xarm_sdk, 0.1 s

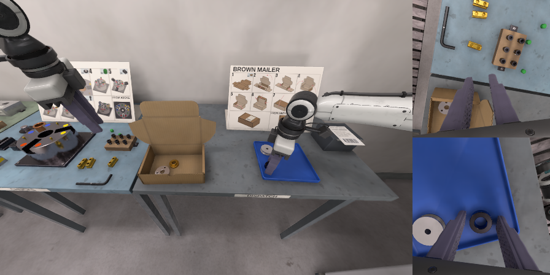R 442 -282 17, 0 0 -100, -83 55 0, 51. L 514 295 200, 17 -1 -99, 95 28 16, 26. Base. Head -5 43. Camera 152 -8 458, 73 -7 -68, -9 -100 0
right.set_servo_cartesian([441.8, -282.1, 17.2, -180.0, -0.3, -123.5])
right.set_gripper_position(339)
left.set_servo_cartesian([514.4, 294.8, 199.7, 170.9, 3.0, 105.8])
left.set_gripper_position(173)
base.move(0.0, 0.0, 0.0)
head.move(-5.3, 43.1)

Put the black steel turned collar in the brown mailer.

right.set_servo_cartesian([441.5, -282.0, 17.4, -179.9, -0.2, -123.5])
right.set_gripper_position(120)
base.move(0.2, 0.0, 0.0)
